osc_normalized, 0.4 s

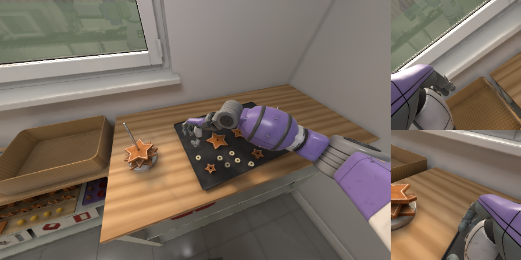R 490 -24 76, -18 37 -91, 89 45 1, 25, tips 16 20 107, 16 74 109, 6 44 74, -10 40 66. L 441 447 345, 0 -1 -100, -99 -17 0, 96, tips 15 12 123, 21 -106 124, 4 -106 125, -13 -107 122. Base. Camera 142 -10 508, 68 -9 -73, -13 -99 0

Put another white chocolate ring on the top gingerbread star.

[-0.160, -0.511, -0.099, -0.009, 0.001, -0.471, 0.63, 0.000, 0.014, -0.002, 0.000, -0.019, -0.004, 0.000, 0.000, 0.000, 0.000, 0.000, 0.000, 0.000, 0.000, 0.000, 0.000, 0.000, 0.000, -1.00, 0.000, 0.000, 0.000, 0.000, 0.000, 0.000, 0.000, 0.000, 0.000, 0.000, 0.000, 0.000, 0.000, 0.000, 0.000]
